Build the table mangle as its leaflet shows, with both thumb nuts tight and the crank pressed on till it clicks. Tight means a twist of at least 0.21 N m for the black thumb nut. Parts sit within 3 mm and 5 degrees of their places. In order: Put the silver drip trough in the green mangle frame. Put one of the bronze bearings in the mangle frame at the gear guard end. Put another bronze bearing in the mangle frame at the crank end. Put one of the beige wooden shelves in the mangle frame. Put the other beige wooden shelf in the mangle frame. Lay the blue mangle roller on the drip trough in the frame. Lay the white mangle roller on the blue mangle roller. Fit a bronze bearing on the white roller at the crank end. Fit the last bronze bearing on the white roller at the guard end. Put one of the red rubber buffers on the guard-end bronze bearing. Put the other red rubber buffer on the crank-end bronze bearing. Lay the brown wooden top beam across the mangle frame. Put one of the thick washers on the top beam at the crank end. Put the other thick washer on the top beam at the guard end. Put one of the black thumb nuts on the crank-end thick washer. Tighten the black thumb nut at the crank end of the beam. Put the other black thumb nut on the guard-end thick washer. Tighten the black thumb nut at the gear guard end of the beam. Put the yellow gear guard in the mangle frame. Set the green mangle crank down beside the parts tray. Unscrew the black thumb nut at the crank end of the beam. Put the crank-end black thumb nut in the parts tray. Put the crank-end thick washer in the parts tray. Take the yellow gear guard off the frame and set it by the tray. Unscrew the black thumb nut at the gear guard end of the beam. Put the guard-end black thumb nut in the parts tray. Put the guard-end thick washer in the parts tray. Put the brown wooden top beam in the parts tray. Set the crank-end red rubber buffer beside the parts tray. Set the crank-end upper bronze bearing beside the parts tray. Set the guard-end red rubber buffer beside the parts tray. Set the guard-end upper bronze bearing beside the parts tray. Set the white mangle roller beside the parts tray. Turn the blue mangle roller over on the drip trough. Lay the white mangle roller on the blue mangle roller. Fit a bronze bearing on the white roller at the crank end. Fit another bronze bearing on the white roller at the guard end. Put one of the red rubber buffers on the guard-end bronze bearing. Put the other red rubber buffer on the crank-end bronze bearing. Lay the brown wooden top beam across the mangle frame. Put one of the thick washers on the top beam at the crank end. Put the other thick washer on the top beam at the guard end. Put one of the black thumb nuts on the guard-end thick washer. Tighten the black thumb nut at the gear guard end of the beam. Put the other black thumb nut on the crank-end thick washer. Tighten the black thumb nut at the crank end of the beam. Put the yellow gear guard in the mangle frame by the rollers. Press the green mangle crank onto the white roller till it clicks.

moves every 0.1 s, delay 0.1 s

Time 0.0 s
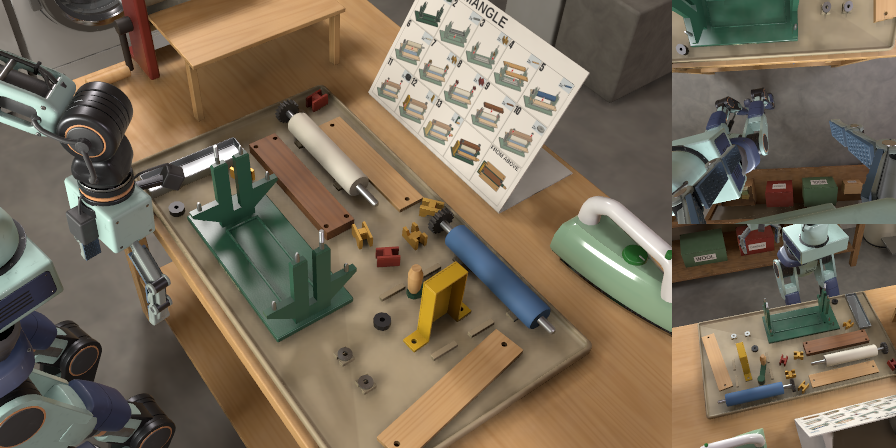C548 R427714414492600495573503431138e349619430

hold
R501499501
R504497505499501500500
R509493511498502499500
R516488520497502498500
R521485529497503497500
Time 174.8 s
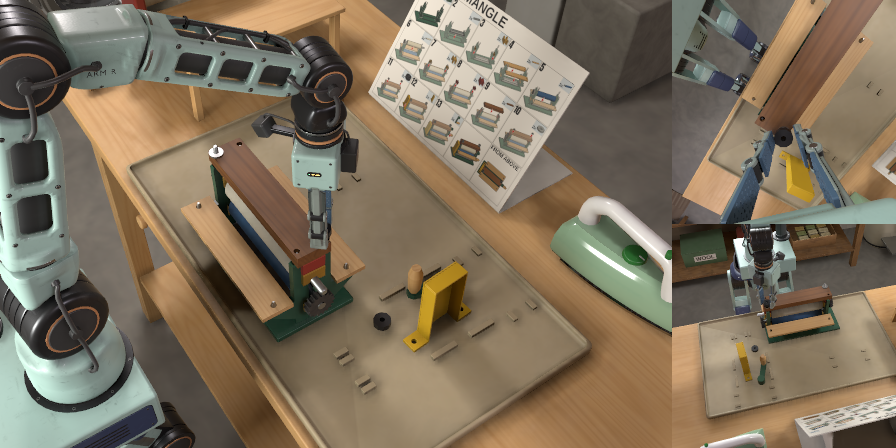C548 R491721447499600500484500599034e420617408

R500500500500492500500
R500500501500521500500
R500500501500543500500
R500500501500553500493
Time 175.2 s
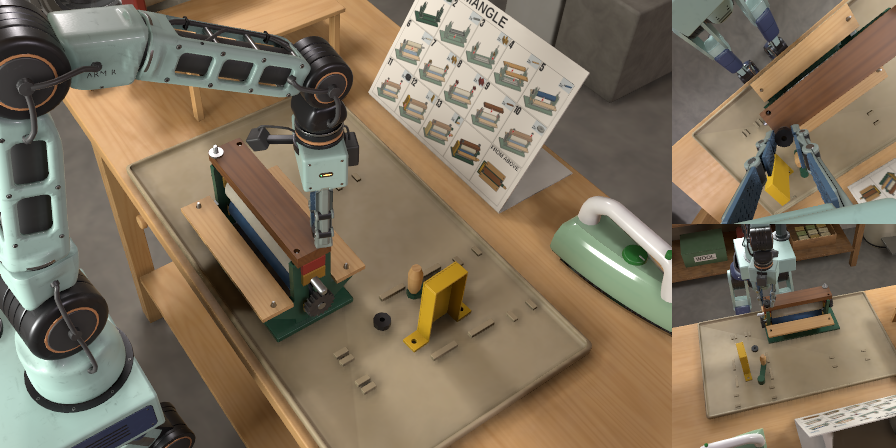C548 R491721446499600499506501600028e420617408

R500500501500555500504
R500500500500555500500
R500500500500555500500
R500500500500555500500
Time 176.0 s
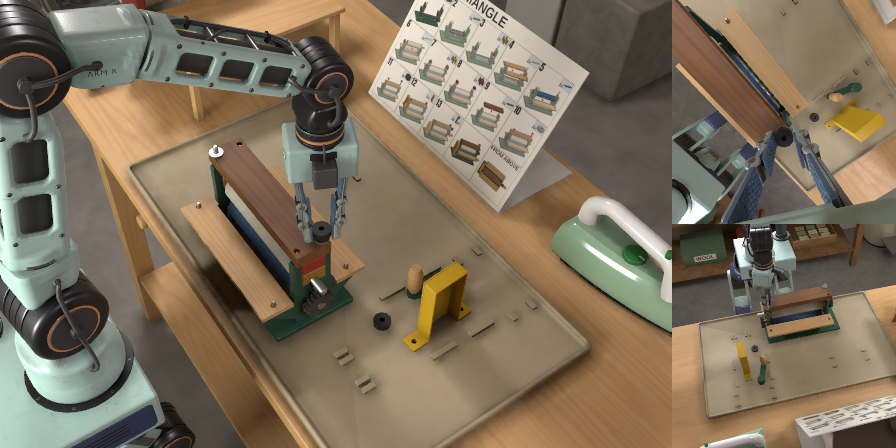C548 R492721447499600499600501497028e420617409

R500500500500555500500
R500500500500554500500
R500500500500555500500
R499500500500554500500
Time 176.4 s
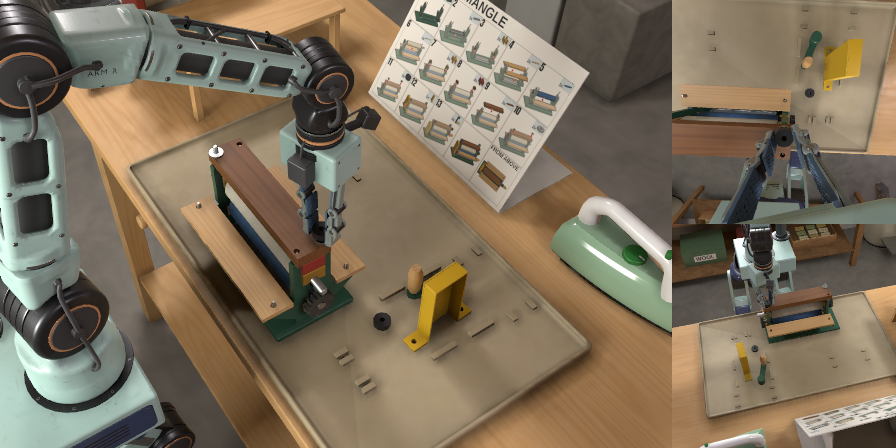C548 R492721447499600500557500418028e420617409

R499500500500555500500
R499500500500556500500
R499500501499555500500
R499500501499555500500
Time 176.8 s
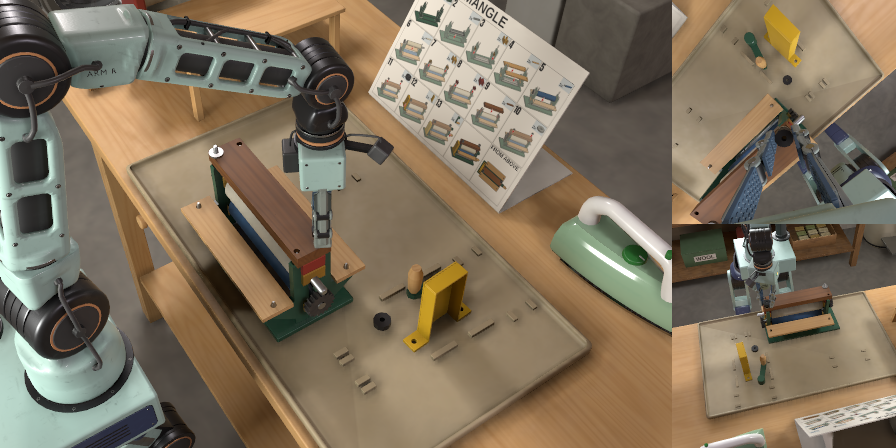C548 R492721446499600499479499402028e420617409

R499500501500555500500
R500500501500554500500
R500500501500555500500
R500500500500555499500e497500503
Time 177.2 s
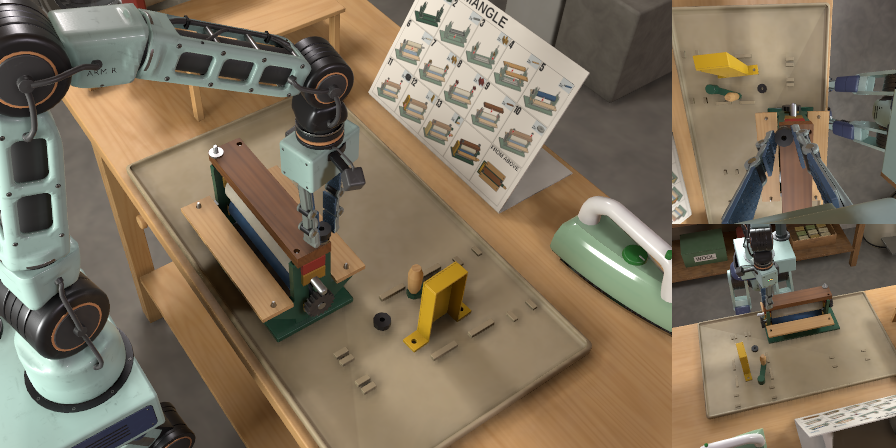C548 R492721447499600499414499449028e420617409

R500500500500555499500
R500500501500555500500
R500500500500555500504
R500500500500554500500
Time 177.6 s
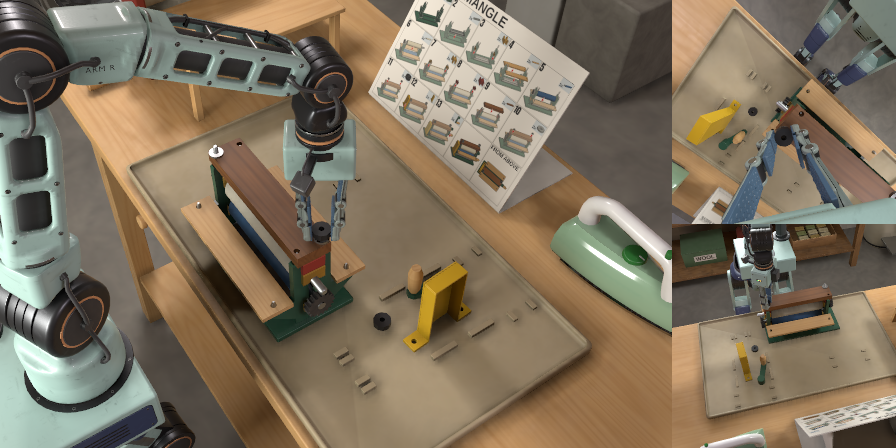C548 R492721447499600499402499518027e419617410

R500500500500551500500
R499500500500532500500
R499500500500512500500
hold
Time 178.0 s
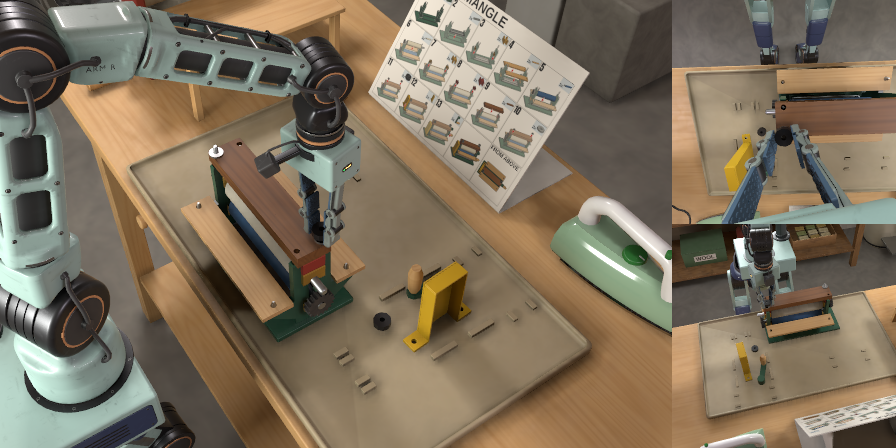C548 R492721447499600499429500570027e419617411

hold
hold
hold
R499500500500494500514
R499500500500485500508
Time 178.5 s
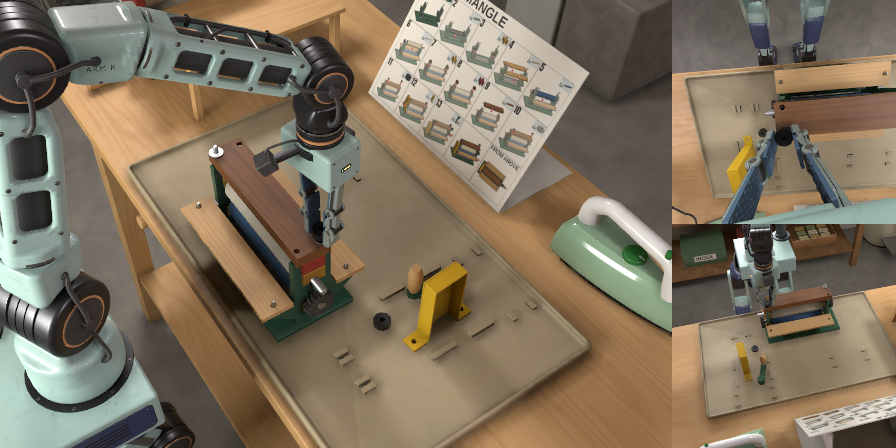C548 R491721447499600499425500566031e419617411

R500500500500469500500
R501500500500454500500
R501500500500448500500
R500500500500447500500
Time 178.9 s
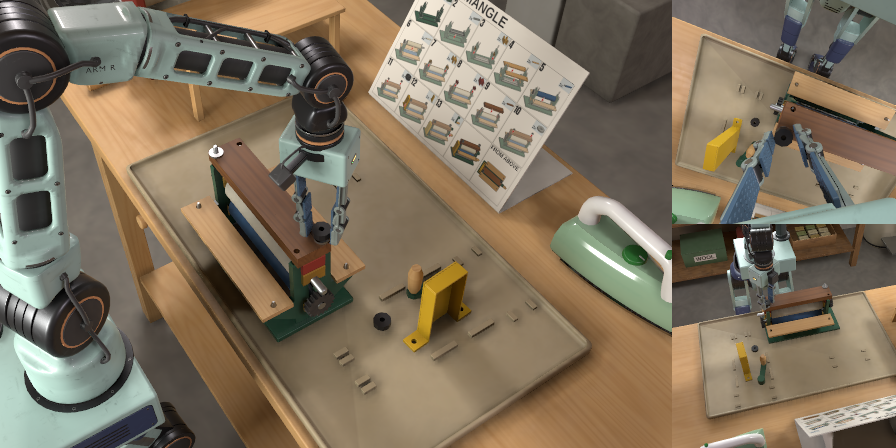C548 R492721447499600499401499515035e419617410

R500500500500445500500
R500500500500446500500
R500500500500446500500
R500500500500446500500
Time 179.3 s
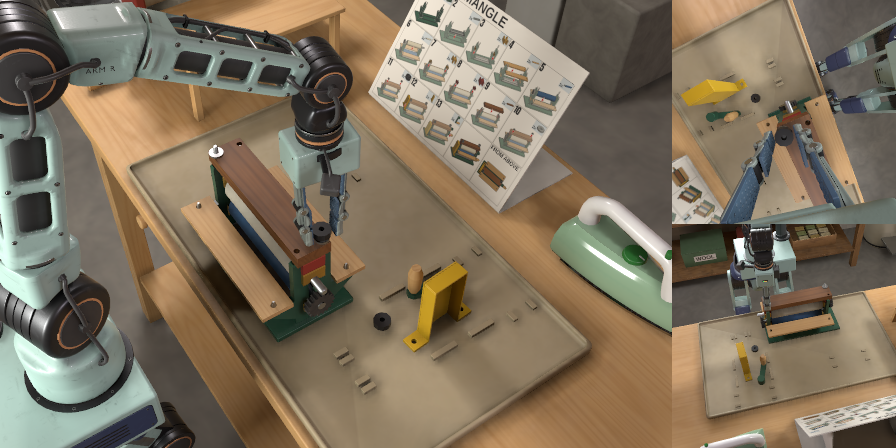C548 R492721447500600499428499431035e419617410

R500500500500446501500
R500500500500447501500
R500500500500447500500
R500500500500446500500
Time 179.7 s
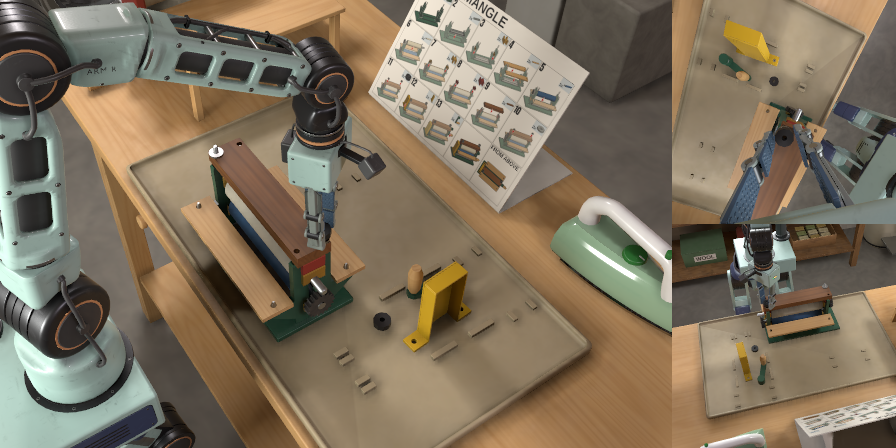C548 R492721447499600499490499401035e420617409

R500500500500446500500
R500500500500447500500
R500500500500447500500
R500500500500446500500
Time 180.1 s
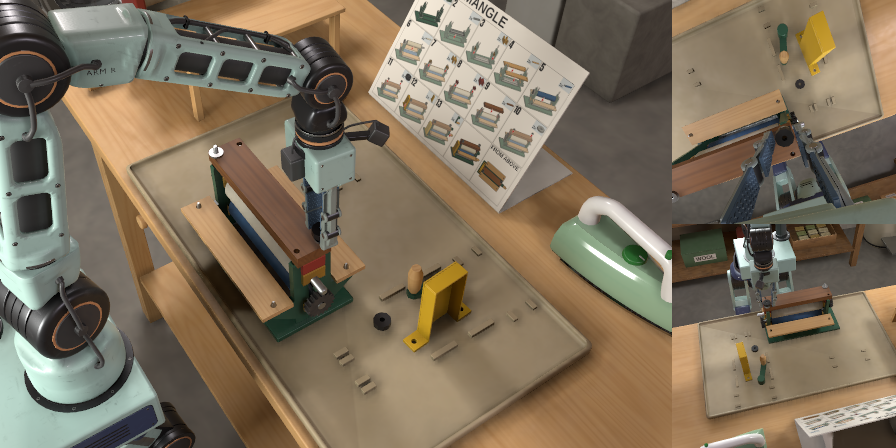C548 R491721446499600500565500424035e420617409

R500500500500446500500
R500500500499446500500
R500500500499446500500
R500500500500446500500
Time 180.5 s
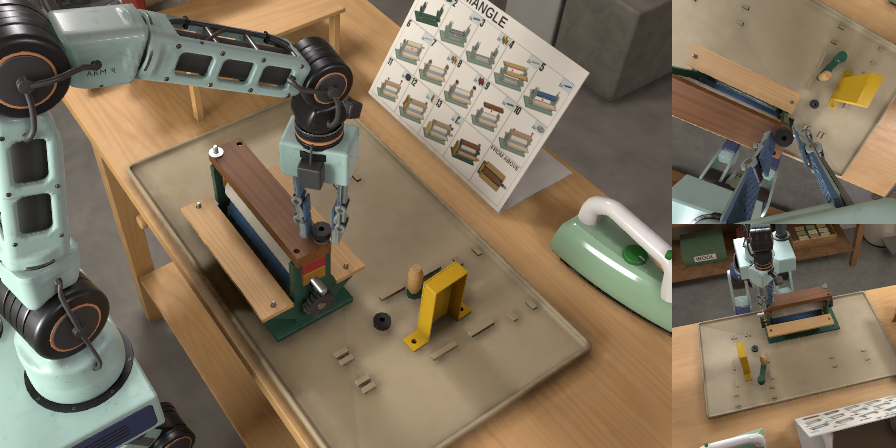C548 R491721447499600499600500494035e420617409

R500500500500446500500
R500500500500446500500
R500500500500446500500
R500500500500446500500
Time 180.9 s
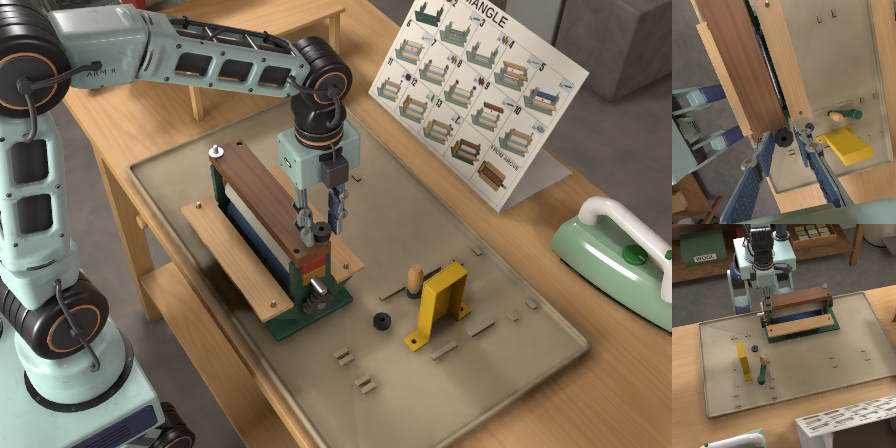C548 R491721447500600499566501575035e420617409

R500499500500446500500
R500500500500446500500
R500500500500446500500
R500500500499450500487
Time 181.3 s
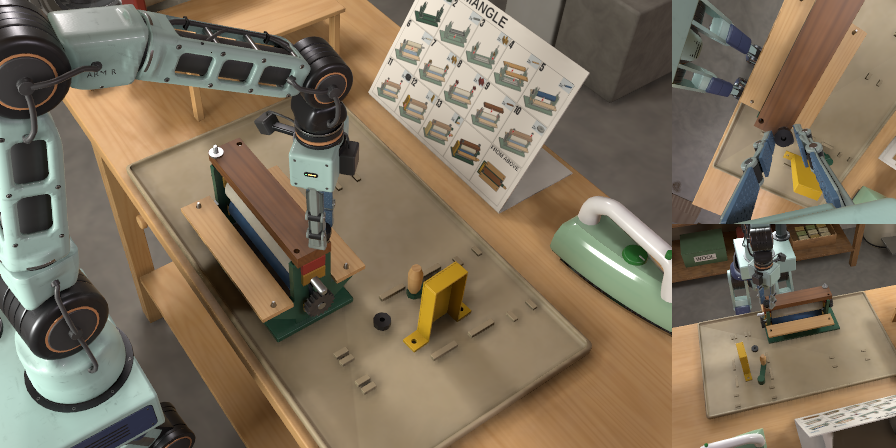C548 R491721447499600499492500600035e420617408

R500500500499469500500
R500500500500493500500
R500500500501522500500
R500500501501543500500
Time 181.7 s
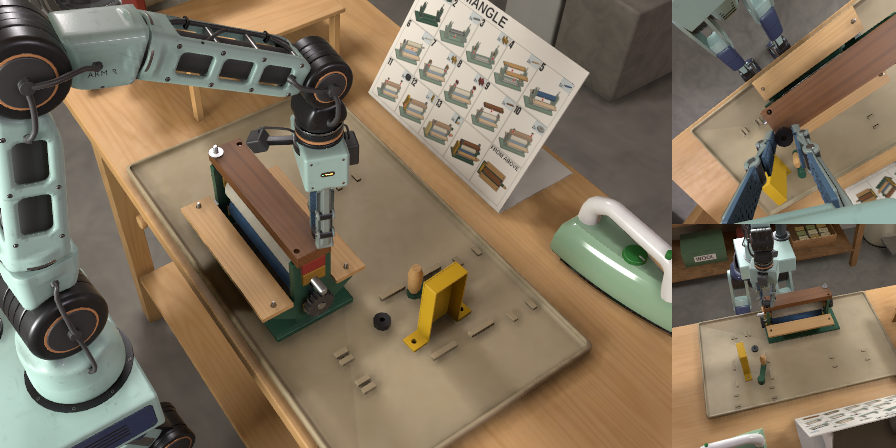C548 R491721446500600499496501600028e420617408

R500500501500553500493
R500500501500555500500
R500500500500554500500
R500500500500555500500
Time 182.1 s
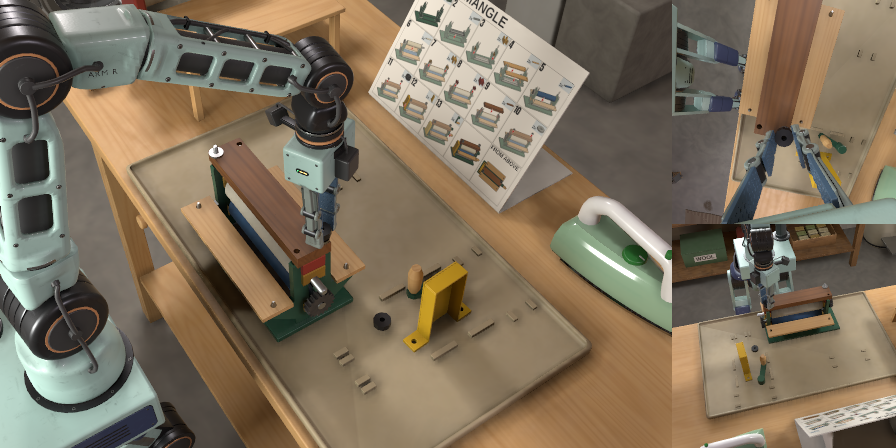C548 R491721447499600499563501578028e420617409

R500500500500555499504
R500500500500555499500
R500500500501555500500
R500500500501555500500
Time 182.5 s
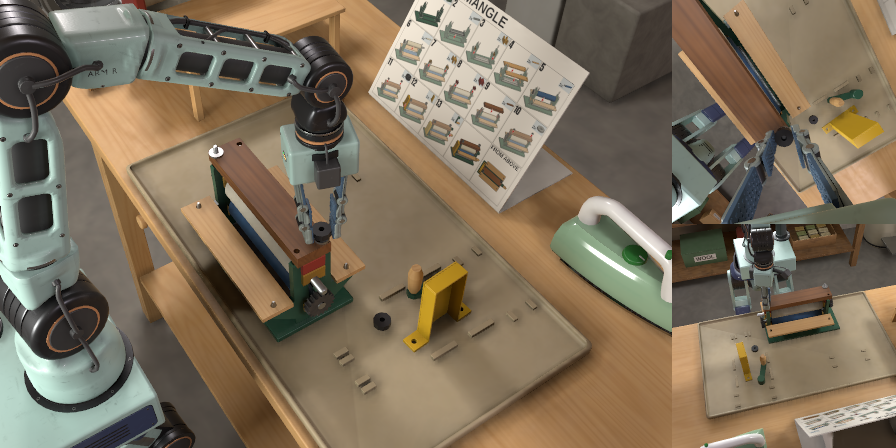C548 R492721447499600499600501497028e420617409

R500500500500555500500
R500500500500555500500
R500500500500555499500
R500500500500555500500
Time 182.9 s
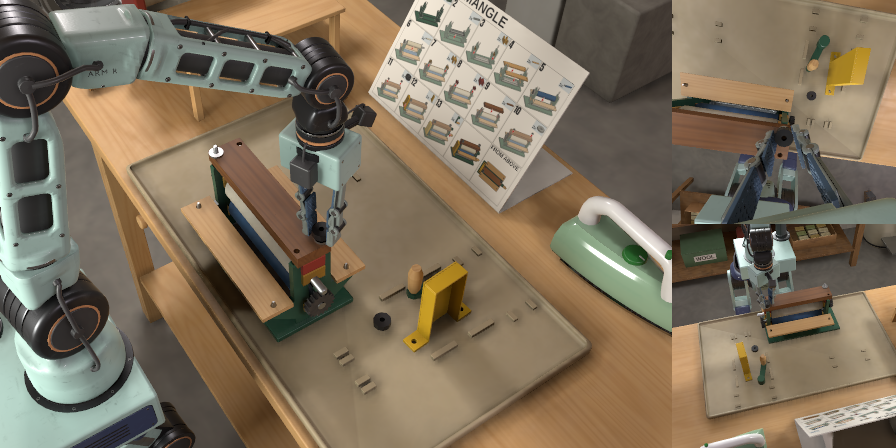C548 R492721446499600499566500425028e420617409

R500500500500555500500
R500500501500556500500
R500500501500555500500
R500500501500555500500
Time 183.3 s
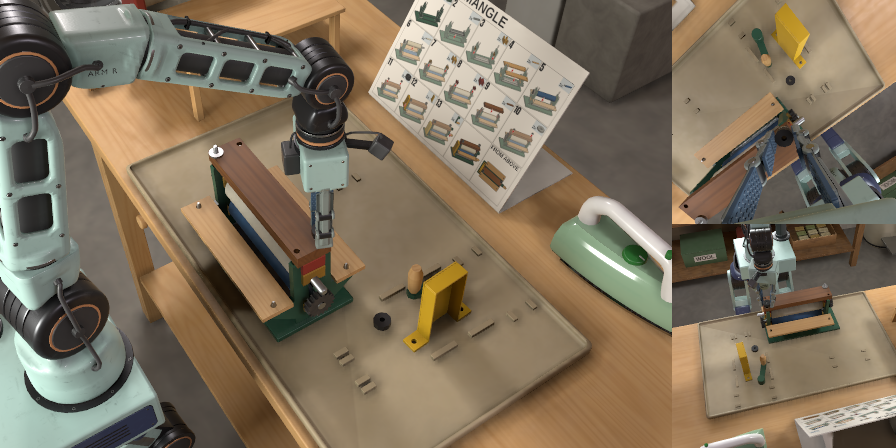C548 R492721446499600499499499400028e420617409

R500500501500555499500
R499500501500554499500
R500500501500555500500e498500504
R500500501500554500500
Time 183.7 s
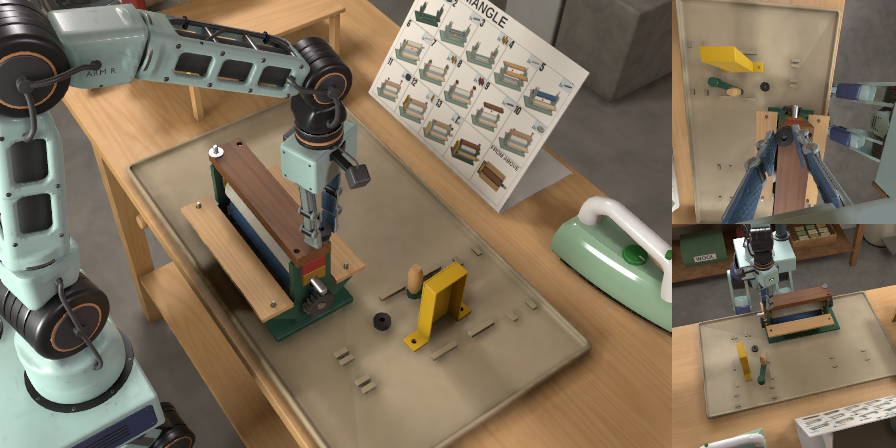C548 R492721446499600499420499440028e420617410

R500500501500555500500
R500500501500555500500
R500500501500555500500
R500500501500555499500
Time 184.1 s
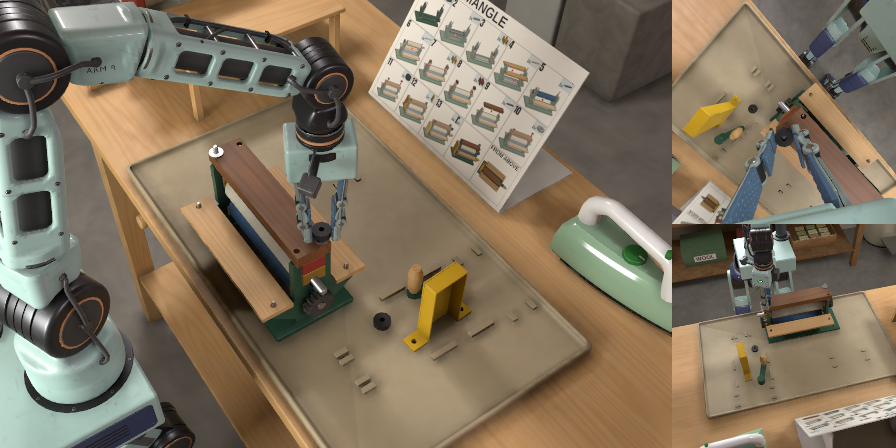C548 R492721446499600499400499508028e420617411

R500500501500555499500
R500500501501551499500
R500500501501532500500
hold
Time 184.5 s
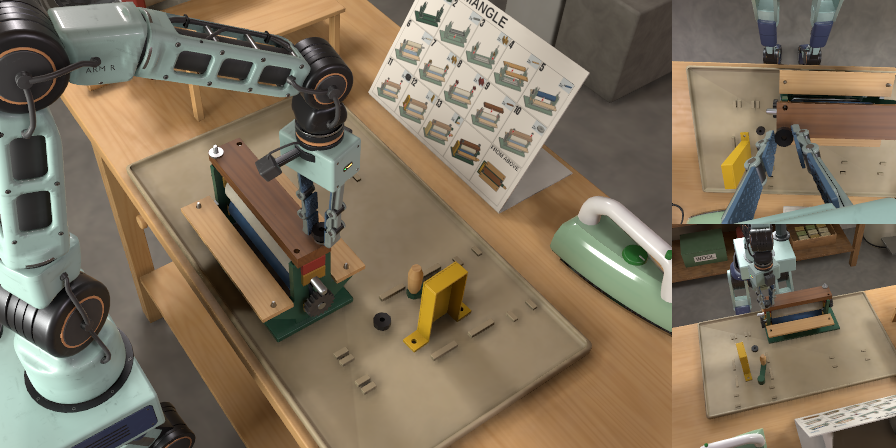C548 R492721446499600499429500570028e419617410

hold
R500500501500500500500
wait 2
R500500501500494500514
R500500501500485500507
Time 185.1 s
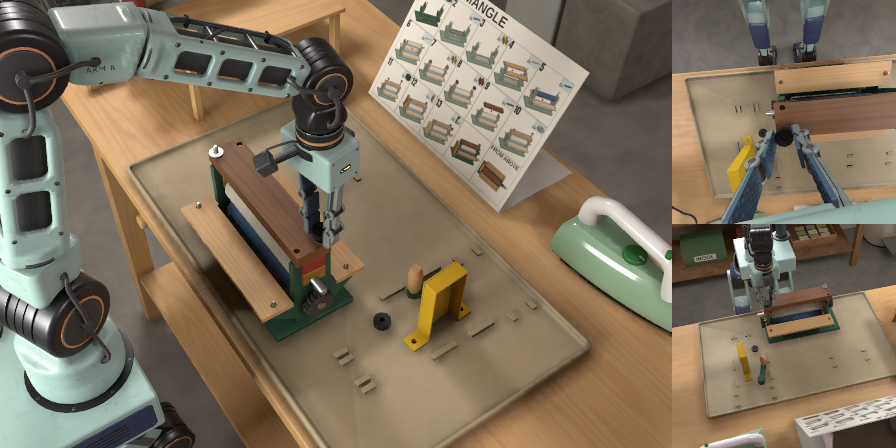C548 R492721446499600499429500570029e419617411

R500500500500469500500
R500500499500454500500
R500500499500447500500
R500500500500447500500
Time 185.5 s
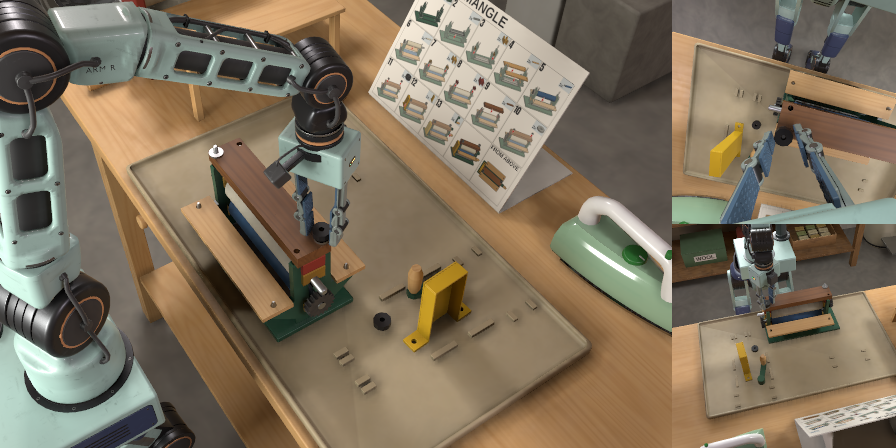C548 R491721447500600499403500525035e419617410

R500500500500446500500
R500500500500445500500
R500500500500447501500
R500500500500446501500
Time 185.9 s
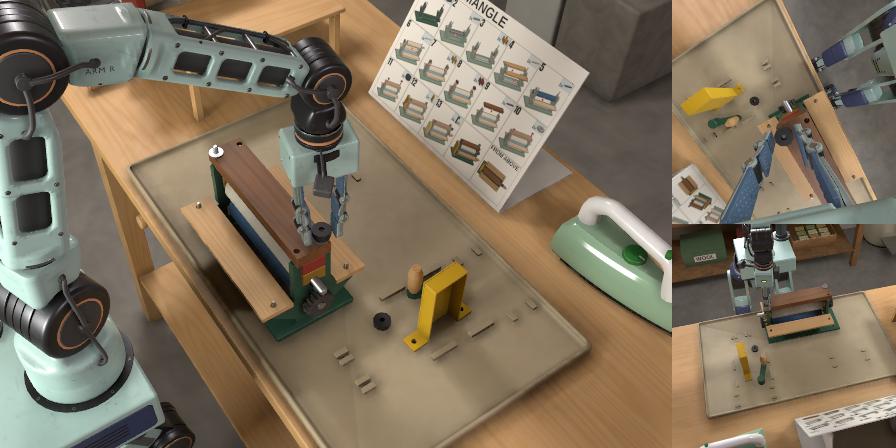C548 R492721447500600499415499447035e420617410

R500500500500446500500
R500500500500446500500
R500500500500447500500
R500500500500447500500
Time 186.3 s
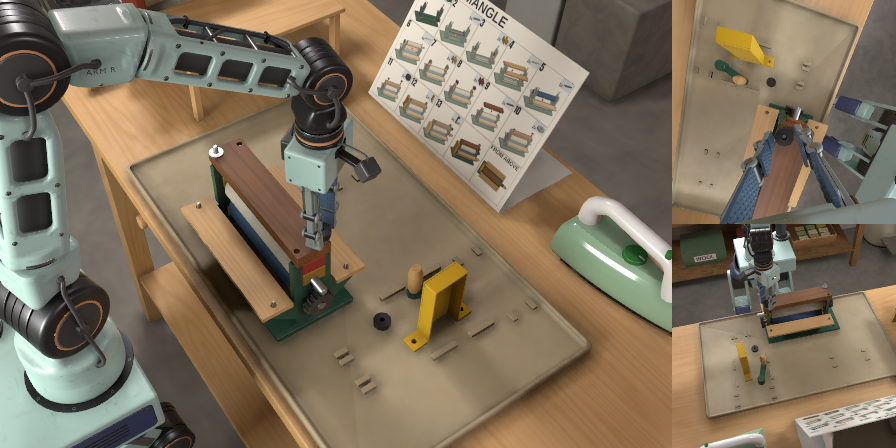C548 R491721447499600499480499402035e420617409

R500500500500446500500
R500500500500445500500
R500500500500446500500
R500500500500446500500
